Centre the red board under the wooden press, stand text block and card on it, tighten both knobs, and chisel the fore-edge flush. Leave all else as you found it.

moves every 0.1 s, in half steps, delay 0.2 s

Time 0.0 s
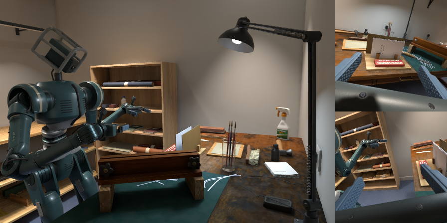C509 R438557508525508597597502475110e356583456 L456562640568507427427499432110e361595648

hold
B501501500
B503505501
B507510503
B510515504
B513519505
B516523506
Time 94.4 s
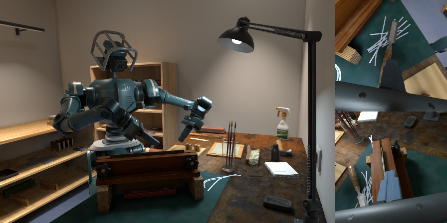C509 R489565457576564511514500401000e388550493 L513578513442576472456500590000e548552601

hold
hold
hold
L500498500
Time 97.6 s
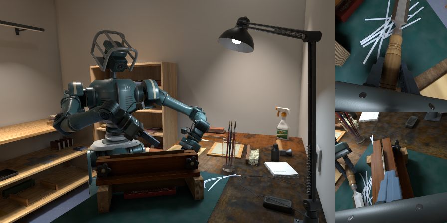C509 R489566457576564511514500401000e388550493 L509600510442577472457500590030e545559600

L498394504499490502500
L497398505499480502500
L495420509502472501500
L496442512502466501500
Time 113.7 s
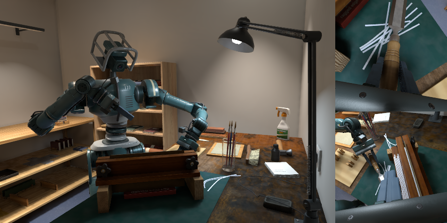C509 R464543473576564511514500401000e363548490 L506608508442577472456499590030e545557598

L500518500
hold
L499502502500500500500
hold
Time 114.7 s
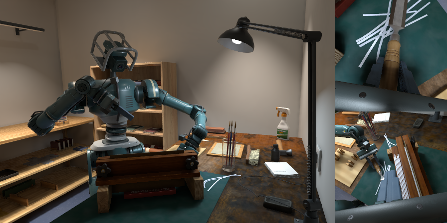C509 R464543473576564511514500401000e363549490 L506613508443577471455500590030e545559598

hold
hold
R500500500500500500540 L500500500500500500535
R500500500500500500540 L500500500500502500500
R500500500500500500540
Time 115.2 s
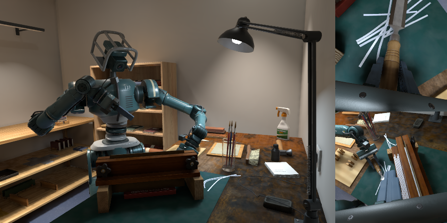C509 R464543473576564511514500401000e363549490 L506613508443577471454500589030e545559598

R500500500500500500540
R500500500500500500540
R500500500500500500536
hold
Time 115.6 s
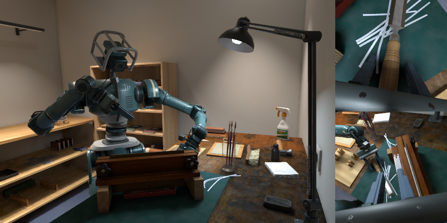C509 R464543473576564511514500401034e363548490 L506613508443577471455500589065e545559598

hold
hold
hold
hold
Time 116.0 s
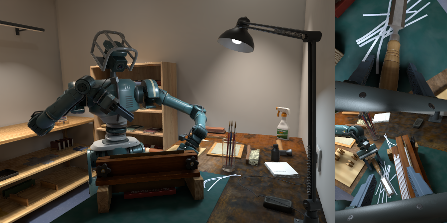C509 R464543473576564511514500401065e363548490 L506613508443577471455500589065e545559598

R489496499 L500484500502502501500
R475488496 L499458502
R458478494 L499428502500502500500
R443470493 L502406501
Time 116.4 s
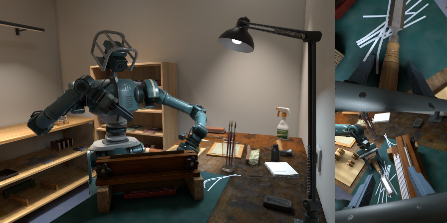C509 R461542473576564511514500401065e361548490 L506609508442577472456499590065e545557598

R443472493 L504394502
R456478493 L505392503
R475488496 L507392504
R491496500 L507392504
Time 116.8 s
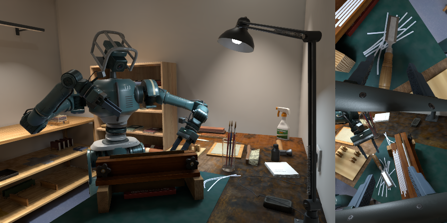C509 R450536471576564511514500401065e354546491 L507587508442577472456500590065e548550598

L507406504
L505426503
L504454502
L500482500
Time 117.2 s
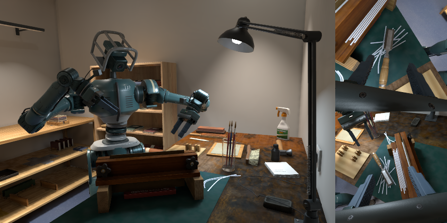C509 R449535471576564511514500401065e353546491 L508566509442577472456500590065e549543597

hold
L501500498
hold
hold
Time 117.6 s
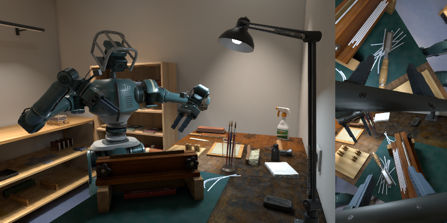C509 R449536471576564511514500401065e353546491 L508564509442576472457499590065e550542596

hold
hold
hold
hold
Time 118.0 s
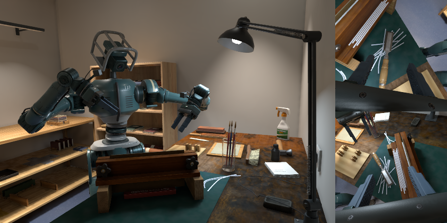C509 R449536471576564511514500401065e353546491 L508564509442576472457500590065e549542596

hold
hold
hold
hold
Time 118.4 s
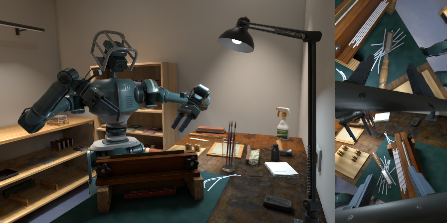C509 R449536471576564511514500401065e353546491 L508564509442576472457500590065e549543596

done
